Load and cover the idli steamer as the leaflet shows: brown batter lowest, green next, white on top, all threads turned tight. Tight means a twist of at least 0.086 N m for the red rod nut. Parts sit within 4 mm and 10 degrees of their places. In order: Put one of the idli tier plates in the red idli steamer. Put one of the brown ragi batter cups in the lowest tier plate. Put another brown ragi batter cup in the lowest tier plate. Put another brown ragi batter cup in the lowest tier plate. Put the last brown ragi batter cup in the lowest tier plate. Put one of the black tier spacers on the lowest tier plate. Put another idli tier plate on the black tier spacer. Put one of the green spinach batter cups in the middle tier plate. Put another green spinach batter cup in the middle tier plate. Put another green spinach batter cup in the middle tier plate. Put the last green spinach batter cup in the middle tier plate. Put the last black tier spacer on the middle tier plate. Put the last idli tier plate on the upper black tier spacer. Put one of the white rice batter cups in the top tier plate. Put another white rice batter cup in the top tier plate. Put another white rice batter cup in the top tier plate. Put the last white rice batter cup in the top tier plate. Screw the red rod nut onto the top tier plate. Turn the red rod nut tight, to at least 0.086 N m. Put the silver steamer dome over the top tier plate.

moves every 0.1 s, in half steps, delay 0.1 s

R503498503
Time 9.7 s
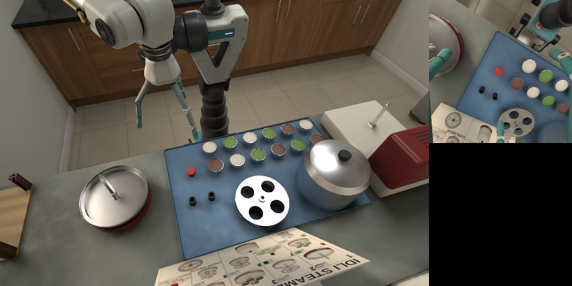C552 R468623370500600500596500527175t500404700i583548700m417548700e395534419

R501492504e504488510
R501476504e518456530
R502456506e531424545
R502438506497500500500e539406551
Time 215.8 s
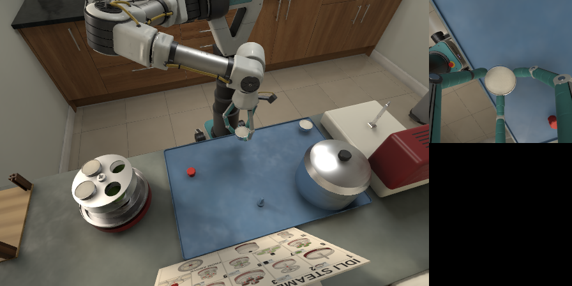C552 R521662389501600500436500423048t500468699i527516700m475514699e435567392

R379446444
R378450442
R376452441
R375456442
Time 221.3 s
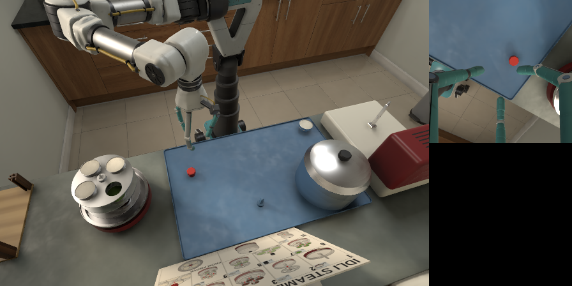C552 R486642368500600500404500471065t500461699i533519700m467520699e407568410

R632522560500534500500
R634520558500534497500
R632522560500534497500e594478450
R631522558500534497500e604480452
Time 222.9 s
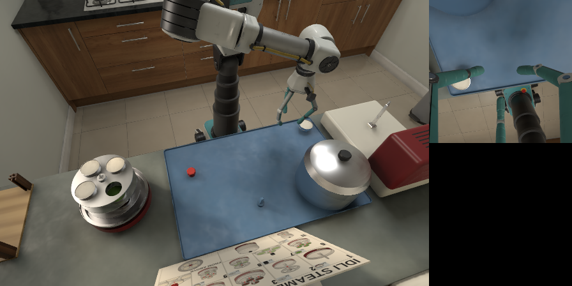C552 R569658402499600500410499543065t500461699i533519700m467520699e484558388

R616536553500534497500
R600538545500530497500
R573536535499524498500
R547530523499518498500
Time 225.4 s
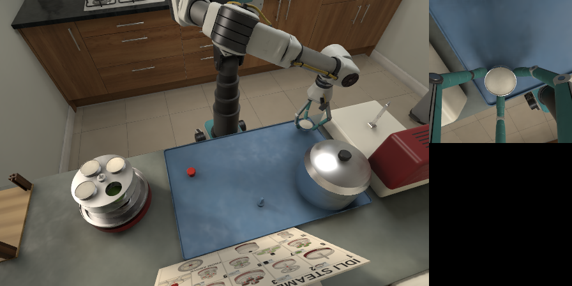C552 R592677412500600500423500564051t500467700i528516700m473516700e512570393

Rt500507498i490494497m507496498
Rt500510498i487492497m510495497
Ri488493497m511494497
hold
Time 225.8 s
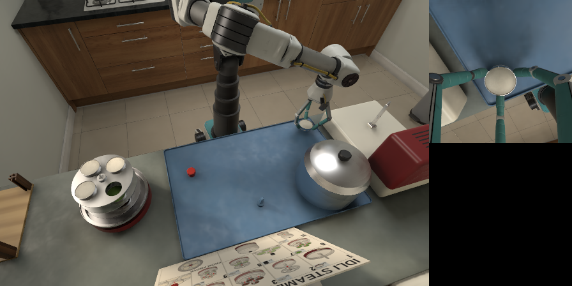C552 R592677412500600500423500564048t500469699i527516700m474514699e512570393

hold
R501484502
R498468501
R486444493
R468428485
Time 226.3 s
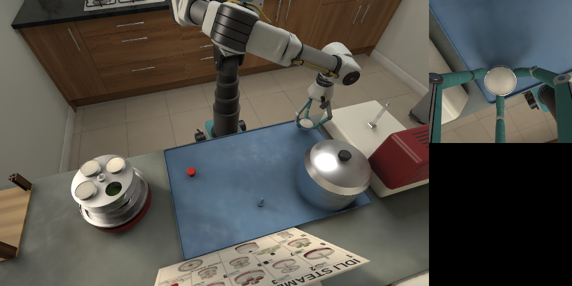C552 R592675412500600500423500564048t500469699i527516700m474514699e512569393

R437424467
R409428454e398452478
R387438444501500502500e378456476
R377446438
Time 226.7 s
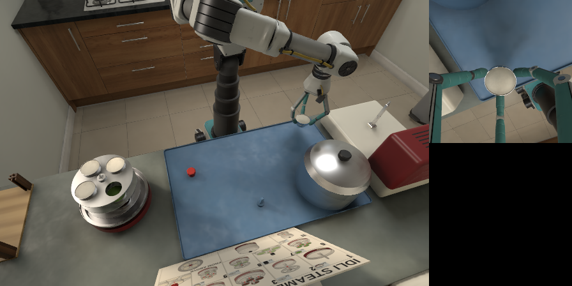C552 R582663406501600500423501564048t500469699i527516700m474514699e501562391

R374454435
R373460433
R373464433
R370468433
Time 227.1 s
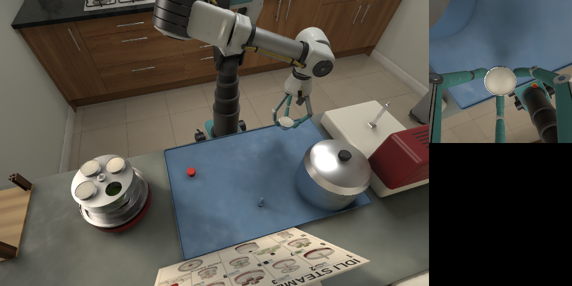C552 R562656396501600500423500564048t500469699i527516700m474514699e480557388

R370468433e363496511
R370470433e367496518
R371470435e369502524
R371472435e373508528
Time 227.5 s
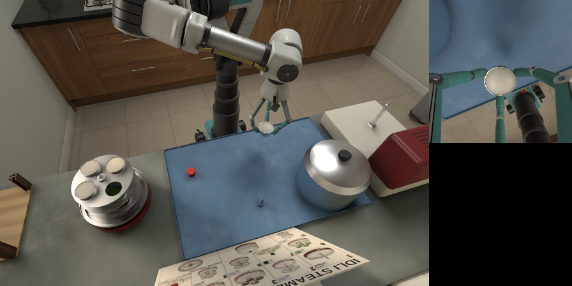C552 R541652385501600500423500564048t500469699i527516700m474514699e457556389

R370472433
R370472433m511496497
R370472433
R370470433
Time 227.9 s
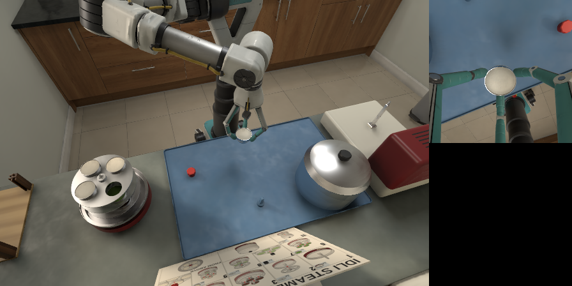C552 R520648374501600501423500564048t500469699i527516700m474515699e437558394

R371470432e406520545
R370470433e413518547
R370470433
R370472433
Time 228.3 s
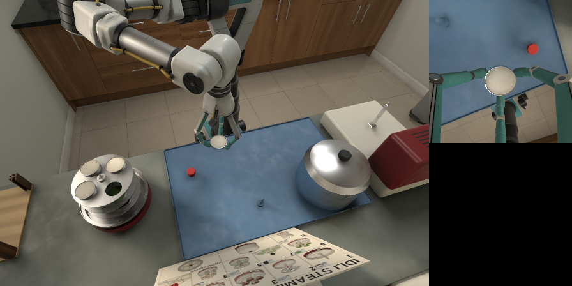C552 R499643362501600500423500564048t500469699i527516700m475515699e421561401

R370472433i487494497m510495497
R370472433
R370470433e454516535
R370470433
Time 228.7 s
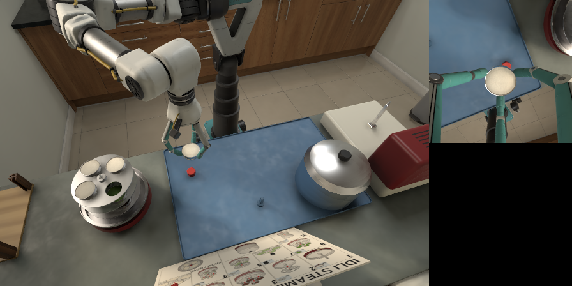C552 R478639351501600501423500564048t500469699i526516700m474515699e411565408

R370472433
R370474433
R370476433
R370478433
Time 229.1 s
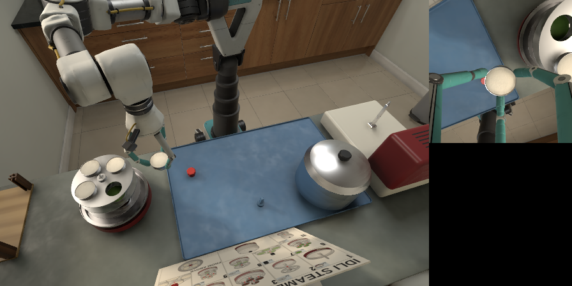C552 R457635340501600501423500564048t500469699i526516700m474515699e405567412

R371482435e498502501
R375488436e505502496
R393502445e511502488
R416518459
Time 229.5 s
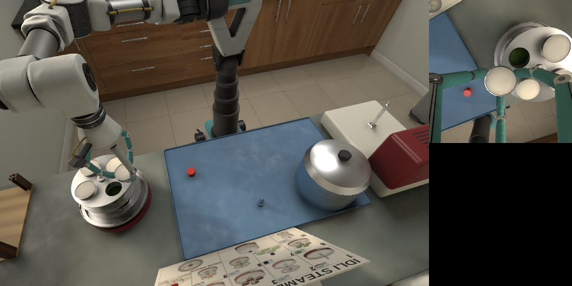C552 R437633329501600501423500564048t500469699i526516700m474515699e404568413

R449534475
R475542490
R492544499
R498540501
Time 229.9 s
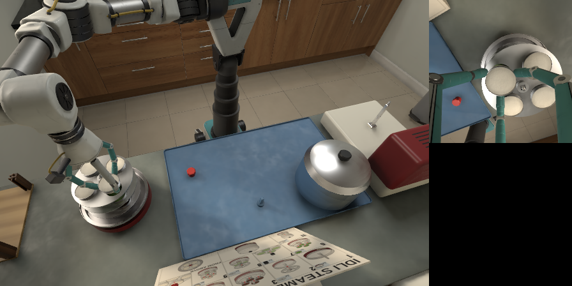C552 R428639325500600501423500564048t500469699i526516700m474515699e405569411

R500526503
hold
hold
hold
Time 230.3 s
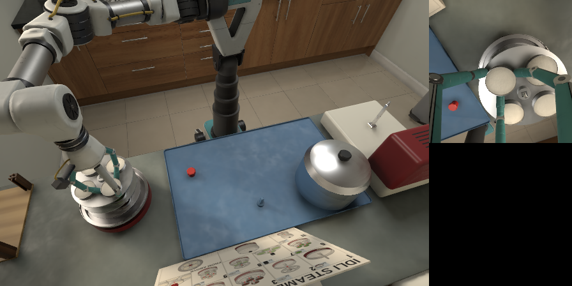C552 R428644325500600500423500564048t500469699i526516700m474515699e405571412

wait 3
R504496505
Ri488493497m511496498
hold
hold
Rt500506499i491494498m509497498
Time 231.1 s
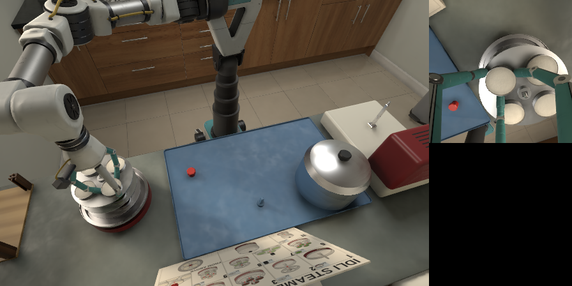C552 R428644325500600500423500564048t500469699i526516700m474515699e404571412

Rt500502500i497498500m503499500
Rt500499500i501500500m499500500
Rt500499500i501501500m499500500
Rt500498500i501501500m498501500
Rt500498500i502501500m498501500
Rt500494500i505503500m495503500
Rt500495500i505502500
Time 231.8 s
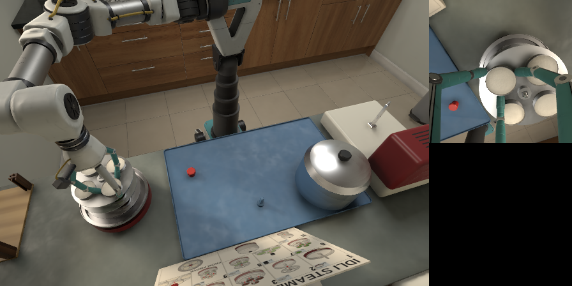C552 R428644325500600500423500564054t500467699i529518700m472516699e405571412

Rm496502500
hold
R501494504
R501484504
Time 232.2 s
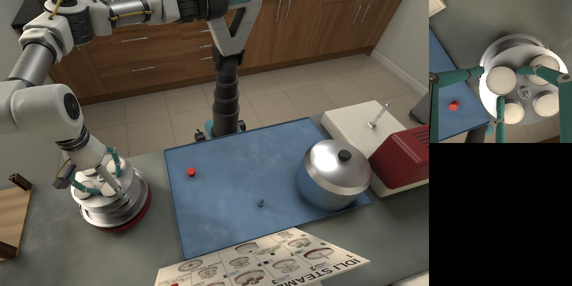C552 R428643325500600500423500564063t500462699i533519700m467519699e405571412

R501470504
R505452506500494500500
R512440511500488500500t500503500i497498500m503499500
R530444522500476500500t500508500i495497499m508496500
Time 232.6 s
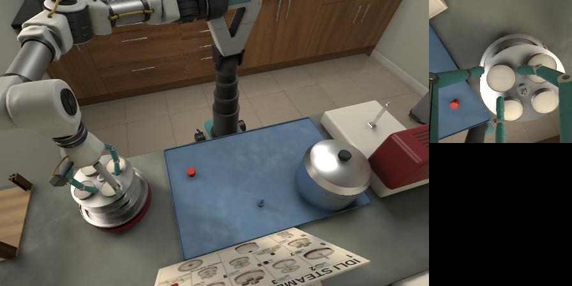C552 R428640325500600500423500563064t500462699i533519700m467519699e405570412

R550460536500464500500t500505500m504498500
R573486553500456500500t500505500i495497500m504497500e488498513
R591508564500452500500t500504500m503498500e486500515
R601528573500452500500i496498500
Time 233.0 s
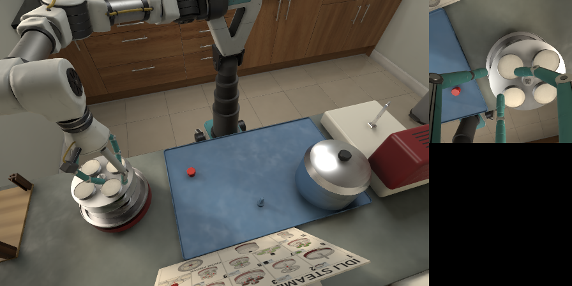C552 R435634329500600500413500550051t500468699i528516699m472516700e404569413

R607542577500452500500t500504499i495497499m505497499
R610552580500454500500t500501500i499499500m501500500
R611556578502454499500
R610560577502454499500t500499501
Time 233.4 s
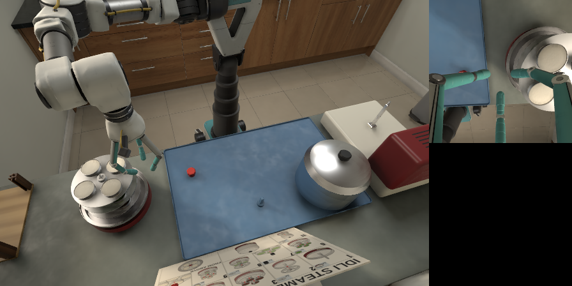C552 R451640340499600499403499526040t500473699i523513699m477513699e402570415

R604566574502452499500
R597576569502450499500e514510482
R587584562502450499500e517510480
R568588550502454499500e515512481
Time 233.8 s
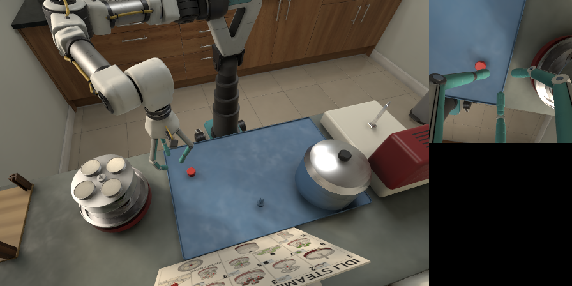C552 R468650351499600500400499500043t500472700i524514699m476514699e404571412

R549586537500460497500
R530572525500470497500
R516554515500478497500e503530492
R508532509e497530497
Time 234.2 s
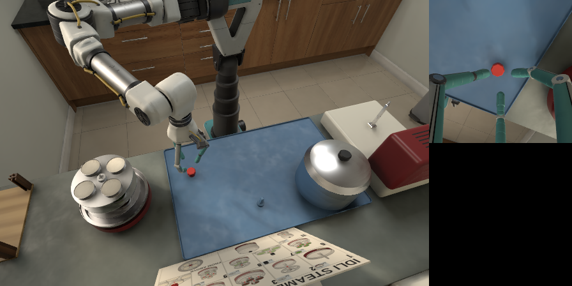C552 R477664358500600500403500477043t500472700i524514699m476514699e407573409

R504516505500494500500
hold
hold
hold
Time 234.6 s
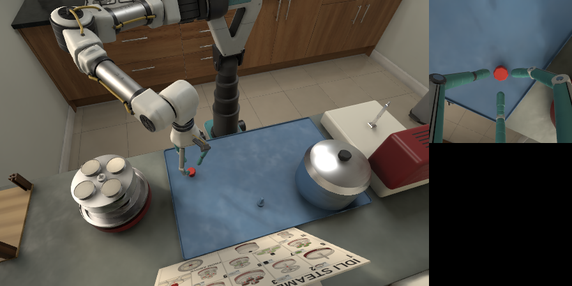C552 R478668358500600500404500472043t500472700i524514699m476514699e407576408

hold
R500508503
R498518504
R498536504
R498546504t500502500i498499500m502499500
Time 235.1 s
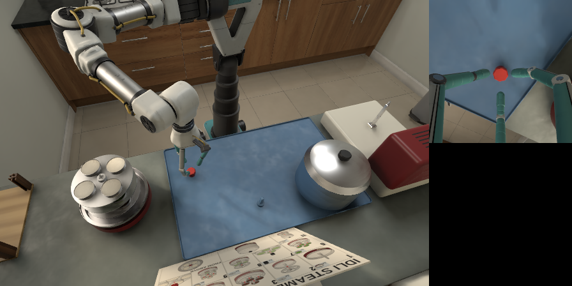C552 R477670358500600500404500472043t500472700i524514699m476514699e407577408

R500546503t500505499i494497499m505497499
R500538503t500501500i498499500m501499500
R501522502
hold
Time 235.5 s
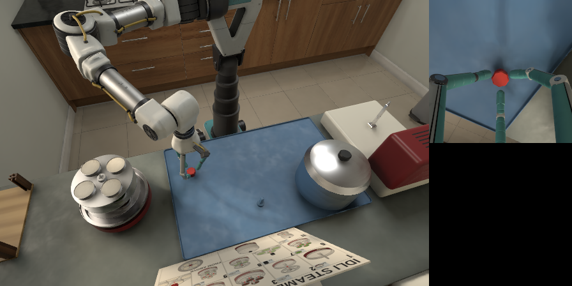C552 R477677358500600500404500472035t500476699i520512699m479512699e407579407

R503502503
Rt500503500i498499500m502499500
Rt500506500i496498500m504498500
hold
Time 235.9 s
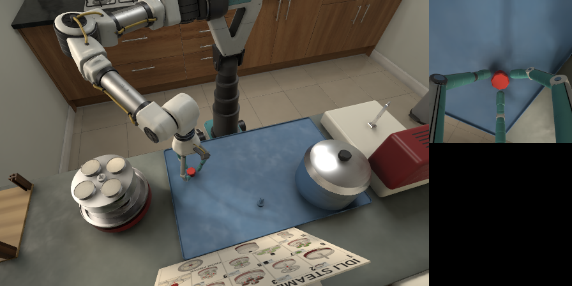C552 R477679358500600500404500472038t500475700i521512699m478513699e408580407

Rt500506500i496498500m504498500
Rt500501500i500499500m504498500
Rm500499500
Rt500505498i494496498m505497498
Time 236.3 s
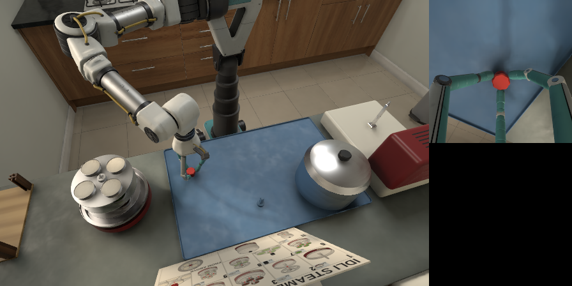C552 R477679358500600500404500472030t500480700i519511700m482511700e408580407

Rt500509497i489494497m508495497
hold
Ri491494497
hold
